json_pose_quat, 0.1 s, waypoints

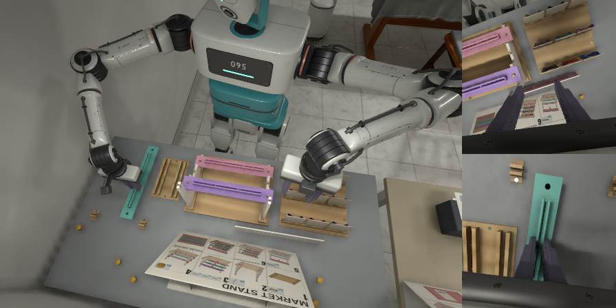R 510 -298 848, 0 0 -100, 16 -99 1, 13. L 418 271 1074, 0 0 -100, 0 100 0, 60. Base. Camera 681 184 1730, -43 -18 -88, -34 94 -2
{"right": {"position": [0.510, -0.298, 0.848], "rotation": [0.002, 0.997, 0.080, 0.002], "gripper": 0.013}, "left": {"position": [0.418, 0.271, 1.074], "rotation": [0.000, 0.000, 1.000, 0.001], "gripper": 0.060}, "base": [0.000, 0.000, 0.000]}

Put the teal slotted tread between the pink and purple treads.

{"right": {"position": [0.496, -0.264, 0.888], "rotation": [0.003, 1.000, -0.005, 0.002], "gripper": 0.000}, "left": {"rotation": [0.000, 0.000, 1.000, 0.000]}}
